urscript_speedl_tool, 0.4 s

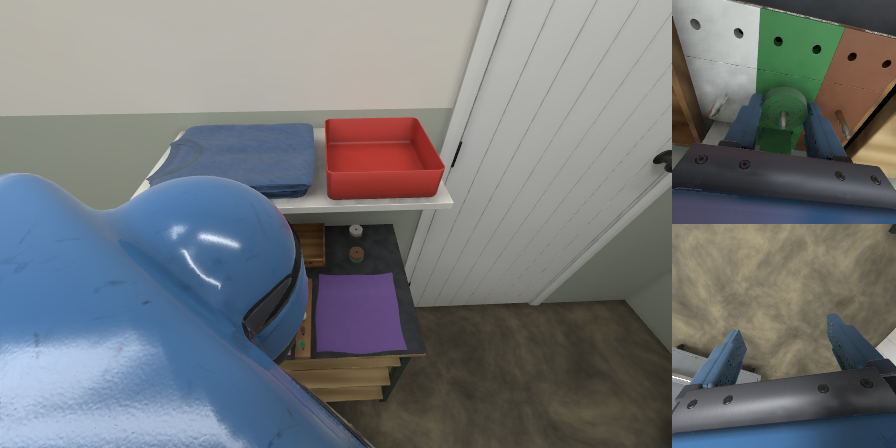R 627 783 -89, 0 100 0, -62 0 78, 94. L -323 734 618, -1 98 18, -100 0 -4, 49. Head 52 46. Camera 776, 0 72 70, 100 0 0

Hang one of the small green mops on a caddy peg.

speedl(in_tool([0.000, 0.000, 0.000, 0.00, 0.00, 0.00]), a=5) # right
rq_move(0) # right
speedl(in_tool([0.001, -0.001, 0.013, 0.00, 0.00, 0.00]), a=5) # left
rq_move(82) # left
set_head([0.00, 0.00])
